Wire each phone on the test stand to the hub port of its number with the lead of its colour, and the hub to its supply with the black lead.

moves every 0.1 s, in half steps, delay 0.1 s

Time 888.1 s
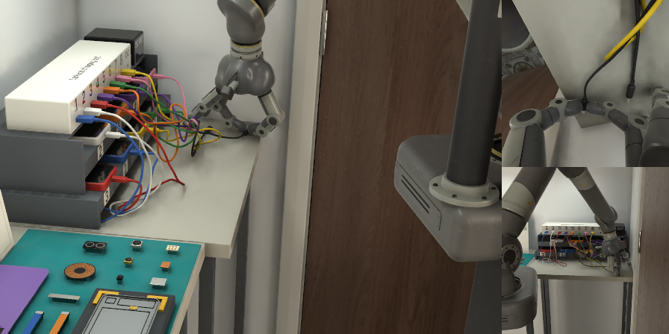C523 R506641624504598521409495541006t500482657i530616664m500511658r470611667e559509559

hold
Rm500500501
R498500497500502500500i500499501
R496500490500506500500
R495500489500506500500
R495500489500506500500
R496502490499506498500i500499501
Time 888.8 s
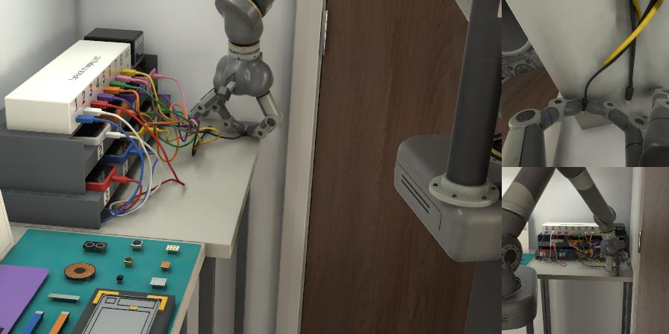C523 R505641622504598521411494544007t500482658i530616664m500512659r470611667e558509558

R495502492499504498500
R497500495m500499499
R499500498500502500500i500499500
Ri500498501
Rt500500499i500499500
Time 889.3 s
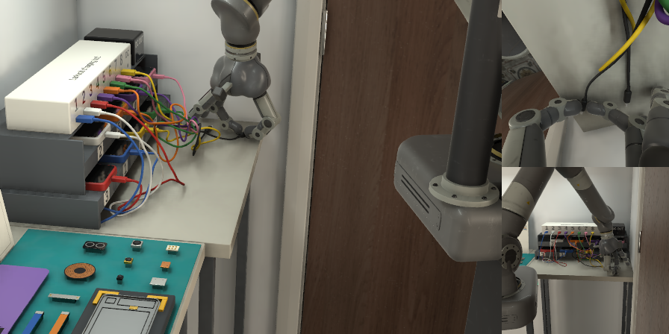C523 R504641620505598521412494547006t500482658i530616664m500512659r470611667e557509557

Ri500499501
hold
Rt500501500i500498501
hold
Ri500499501
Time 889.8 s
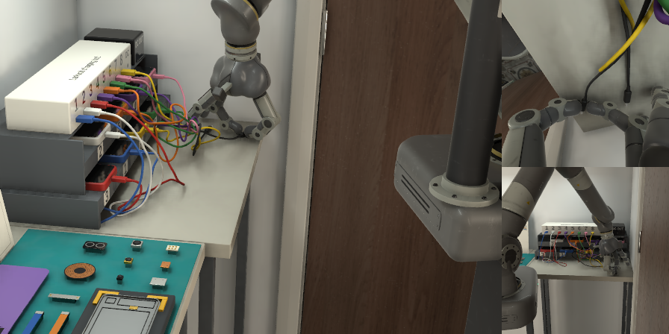C523 R504641621505598521412494547006t500482657i530615664m500511659r470611667e557509557

Rt500495500i500501500m500506500r500503498
Ri500505497m500508500r500508494
Rt500495500m500508501r500510493
Rt500499500i500507494m500504501r500509493
Rm500501501r500506495
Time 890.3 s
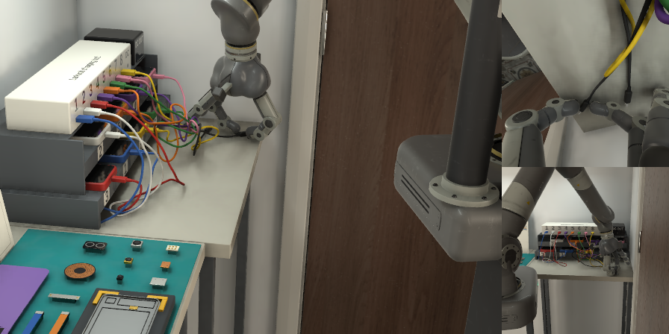C523 R504641621505598521412495547018t500478657i530620662m500519659r470620661e557509557

Rt500501501
R500498500r500504496
R498498497500506500500i500501499
R496500493500512500500
R493500493500516500500
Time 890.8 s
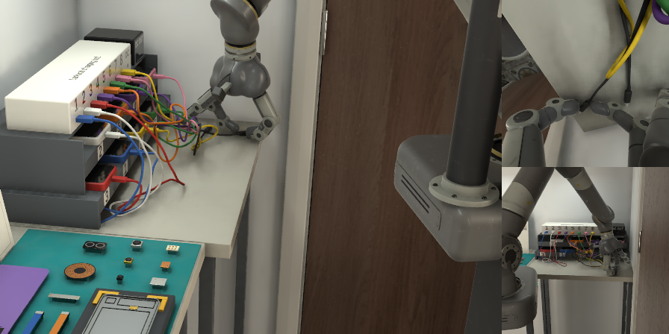C523 R504641620506598520414495550018t500478658i530624658m500519660r470622660e556509556

R492500491500518500500
R493500493500516500500i500502498
R494500494500512500500
hold
R499502498500502500500
